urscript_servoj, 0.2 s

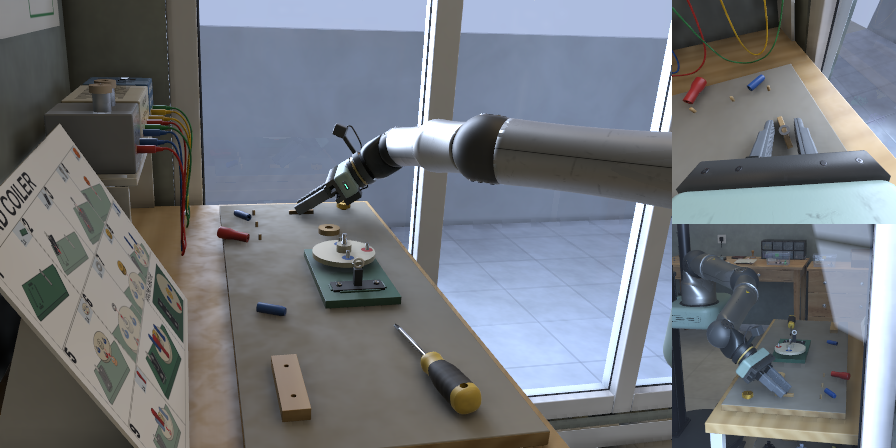R joints 40 91 -75 53 -42 -72 -93, 499 -679 37, 79 -23 -57, -28 -96 0, 28. Torso joints 463. Base. Camera 702 558 429, -20 -92 -32, -98 20 3
servoj([0.7062, 1.5842, -1.3025, 0.9326, -0.7267, -1.2565, -1.6283])
rq_move(190)
set_torso([0.463])
set_base([0.000, 0.000, 0.0000])

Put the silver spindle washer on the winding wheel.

rq_move(197)
